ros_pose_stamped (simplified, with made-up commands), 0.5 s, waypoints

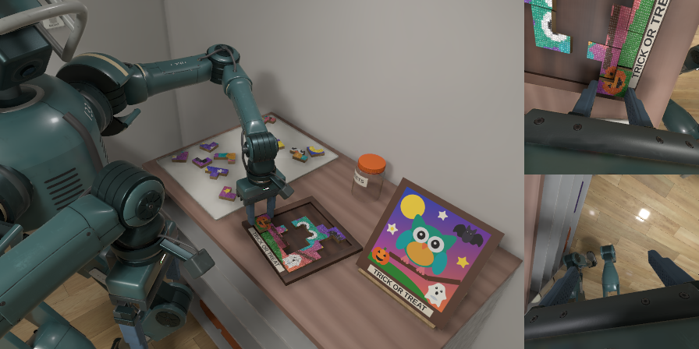R 354 -219 251, 0 0 -100, 0 -100 0, 110. L 415 214 36, 0 0 -100, -76 -65 0, 44. Base. Camera 566 -532 756, -15 78 -61, 98 20 1
right_pose: {position: {x: 0.3540, y: -0.2192, z: 0.2505}, orientation: {x: -1.000, y: 0.000, z: 0.000, w: 0.001}}
right_gripper: {position: 0.1100}
left_pose: {position: {x: 0.4147, y: 0.2138, z: 0.0358}, orientation: {x: -0.908, y: 0.419, z: 0.001, w: 0.001}}
left_gripper: {position: 0.0437}
base: {forward: 0.0000, left: 0.0000, turn_left: 0.000}

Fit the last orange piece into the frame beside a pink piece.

left_pose: {position: {x: 0.4163, y: 0.2129, z: 0.0299}, orientation: {x: -0.908, y: 0.419, z: 0.001, w: 0.001}}
left_gripper: {position: 0.0408}
base: {forward: 0.0001, left: 0.0000, turn_left: 0.000}
